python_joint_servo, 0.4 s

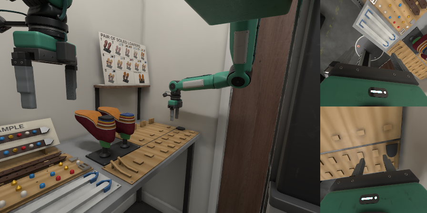R joints -2 38 -1 81 37 -80 -6, 440 -545 100, 0 -2 -100, 2 -100 2, 55. L joints 47 52 -81 135 -126 89 -69, 340 193 301, 0 0 -100, 50 -86 0, 110. Torso joints 924. Base. Camera -37 343 353, 55 -82 -18, -83 -56 5
right.servo_j([-0.038, 0.666, -0.010, 1.420, 0.654, -1.402, -0.101])
right.gripper.move(0.055)
left.servo_j([0.820, 0.916, -1.421, 2.351, -2.207, 1.559, -1.211])
left.gripper.move(0.110)
torso.move(0.924)
base.move(0.000, 0.000, 0.000)

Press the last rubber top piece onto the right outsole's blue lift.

right.servo_j([0.004, 0.697, 0.005, 1.193, 0.705, -1.277, -0.264])
